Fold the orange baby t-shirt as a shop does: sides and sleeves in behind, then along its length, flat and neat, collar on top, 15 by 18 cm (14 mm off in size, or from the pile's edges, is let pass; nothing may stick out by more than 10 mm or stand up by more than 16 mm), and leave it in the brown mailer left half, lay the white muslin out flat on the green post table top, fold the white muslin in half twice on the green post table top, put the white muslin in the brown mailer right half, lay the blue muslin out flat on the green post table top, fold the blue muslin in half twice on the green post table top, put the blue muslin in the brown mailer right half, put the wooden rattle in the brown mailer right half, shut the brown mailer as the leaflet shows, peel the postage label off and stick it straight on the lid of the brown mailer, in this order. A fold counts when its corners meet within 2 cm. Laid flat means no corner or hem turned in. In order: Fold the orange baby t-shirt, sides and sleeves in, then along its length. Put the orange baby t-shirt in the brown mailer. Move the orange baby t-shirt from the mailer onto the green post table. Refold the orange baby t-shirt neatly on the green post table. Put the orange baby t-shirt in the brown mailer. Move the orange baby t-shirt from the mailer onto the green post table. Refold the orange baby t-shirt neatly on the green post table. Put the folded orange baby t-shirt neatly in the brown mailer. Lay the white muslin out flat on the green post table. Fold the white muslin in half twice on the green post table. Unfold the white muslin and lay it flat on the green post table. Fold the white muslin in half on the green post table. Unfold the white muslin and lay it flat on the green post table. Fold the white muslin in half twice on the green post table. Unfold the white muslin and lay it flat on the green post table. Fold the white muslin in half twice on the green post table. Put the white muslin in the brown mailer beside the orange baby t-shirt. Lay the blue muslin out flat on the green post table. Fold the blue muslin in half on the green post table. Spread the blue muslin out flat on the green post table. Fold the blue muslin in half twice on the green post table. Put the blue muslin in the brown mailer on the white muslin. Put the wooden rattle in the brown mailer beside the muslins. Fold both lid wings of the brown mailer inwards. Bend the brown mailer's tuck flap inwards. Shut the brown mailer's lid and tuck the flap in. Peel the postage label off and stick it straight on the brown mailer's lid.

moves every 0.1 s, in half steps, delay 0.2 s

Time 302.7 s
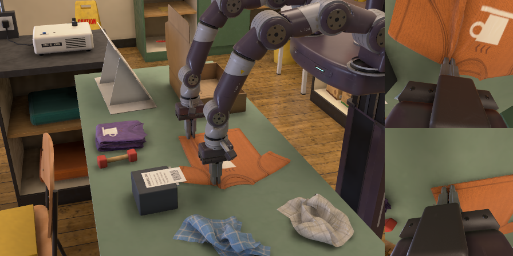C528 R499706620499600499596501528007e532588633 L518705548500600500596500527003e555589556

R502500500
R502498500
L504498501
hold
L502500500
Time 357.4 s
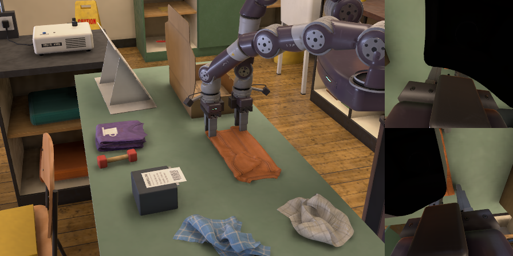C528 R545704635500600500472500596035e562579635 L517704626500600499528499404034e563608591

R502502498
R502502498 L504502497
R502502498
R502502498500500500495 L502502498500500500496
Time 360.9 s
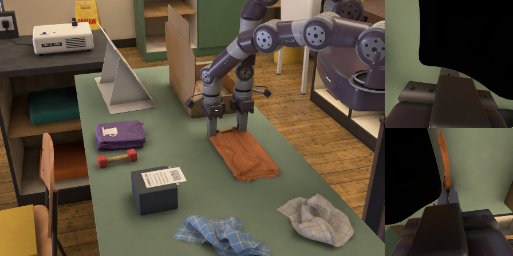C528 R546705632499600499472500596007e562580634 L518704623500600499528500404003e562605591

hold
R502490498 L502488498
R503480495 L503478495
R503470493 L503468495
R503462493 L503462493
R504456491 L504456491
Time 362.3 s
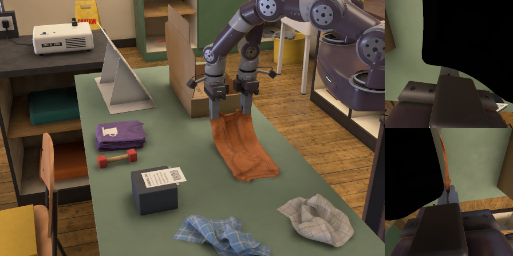C528 R549682624499600499472500596007e571558628 L520681615499600500528500404003e563577586

R513468461 L511466463
R513472461 L513472461
R513476461 L515476459
R512478457500500500500 L514478457
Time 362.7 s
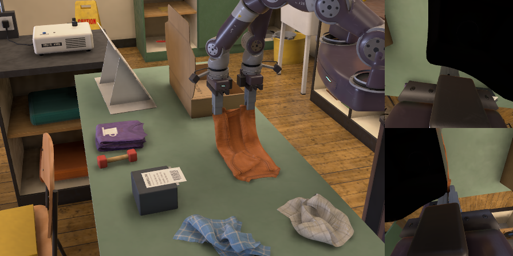C528 R551675616499600500472500596007e576553623 L523674607499600500528500404003e564567582

R516480456 L514480457
R516482454 L514482457
R515484452 L516482454
R515488452 L517486452
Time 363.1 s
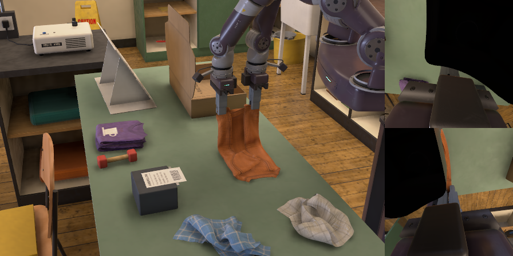C528 R554671606499600500472500596007e580549617 L525670597499600500528500404003e565560576

R515492452 L516490454
R516496454 L516496454
R516500454 L516500454
R516504454 L515502452
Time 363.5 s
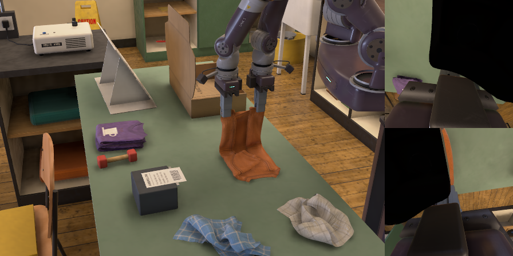C528 R557669595499600500472500596007e583549611 L529668587499600500528500404003e566555570

R515506452500500500500 L515504452
R513508453 L516508454
R516512454 L516510454
R516512456 L516512456
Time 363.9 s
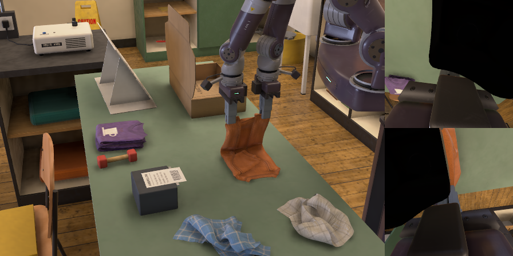C528 R560671585499600501472499596007e585551604 L532670576499600500528500404003e566553564

R515514459 L515514459500500500500
R513520459 L515518461
R513524459 L513522461
R513526463 L513528463
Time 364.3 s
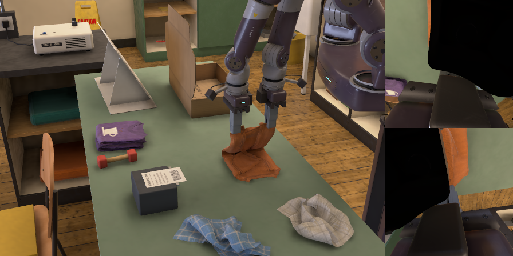C528 R563674575499600501472499596007e586555597 L534673566500600500528500404003e564554559

R512530465 L514530465
R511534470 L512532469
R511536471 L511534471
R509538474 L509536474
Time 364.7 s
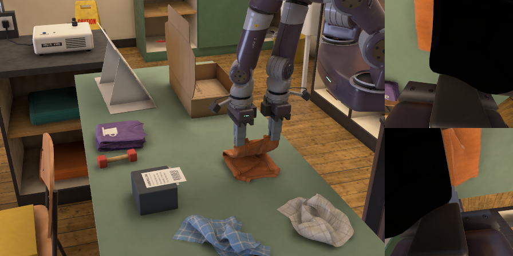C528 R565682567500600500472499596007e586562590 L537681558500600500528500404003e561559555

R508540478 L510540478
R509542482 L509542482
R508542486 L506542487
R505540493 L504540491
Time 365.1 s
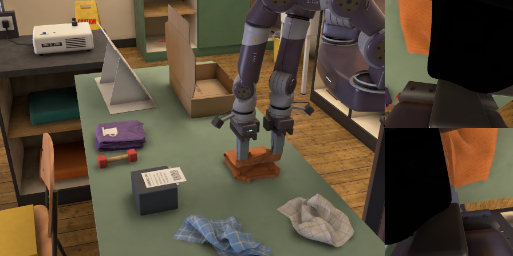C528 R567691561500600500472500596007e586571585 L538690553500600500528500404003e557566551

R503536495 L503536495
R502530498 L504528499
R502522500 L504520499
R504510501
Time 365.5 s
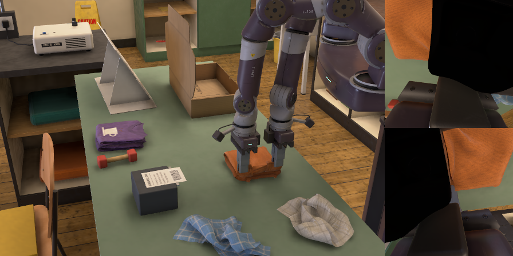C528 R567699560500600500472500596007e585579583 L539698551500600500528500404003e555574550

L502500502
hold
R500498502
hold
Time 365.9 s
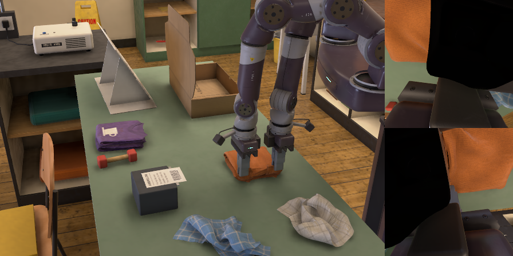C528 R568701560500600500472500596007e585580582 L539700551500600500528500404003e555575550

hold
L501500504
R501498504
L501498504
hold
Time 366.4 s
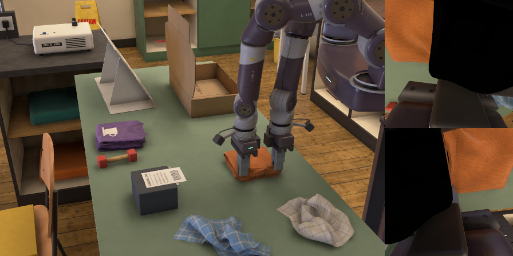C528 R567701560500600500472500596007e585580582 L539700551500600500528500404003e554575550

hold
hold
R504504497500500500505 L502502498500500500510
R505506493500500500513 L501506494500500500517
R504504489 L502504489
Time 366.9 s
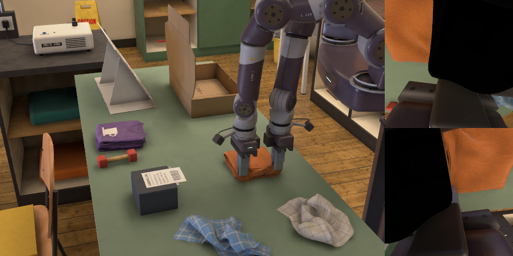C528 R567701560500600500472500596009e585580582 L539700551500600500528500404003e554575550

R506500489 L506500487
R506500487 L508500486
R507500484 L508500486
R507502484 L507502484
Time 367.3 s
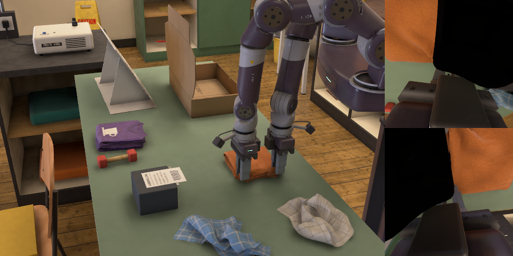C528 R568702557500600500472500596020e586582581 L539701548500600500528500404020e554576548

R507504484 L505502485
R507502484 L507502484
R507502484 L507502482
R506502487 L505502485
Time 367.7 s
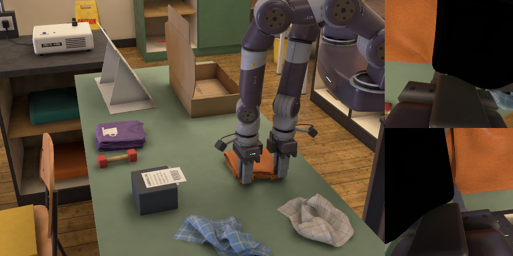C528 R569703553500600500472500596020e587584579 L540702545500600500528500404020e554577545

R506498489 L506500489
R504492491 L505494493
R503488495500500500503 L503486495500500500503
R504482497 L504480497
